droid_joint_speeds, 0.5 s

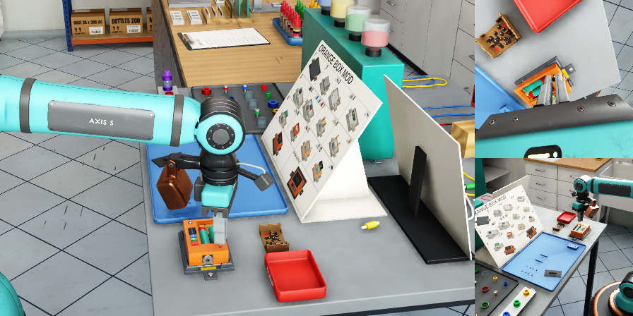R joints 4 -19 116 0 83 -168, 459 -28 68, 0 1 -100, -28 -96 -1, 8. Camera 354 -1066 756, 11 89 -45, 99 -12 1

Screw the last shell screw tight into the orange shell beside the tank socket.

[0.00, 0.00, 0.02, 0.00, -0.02, 0.00, 1.00]
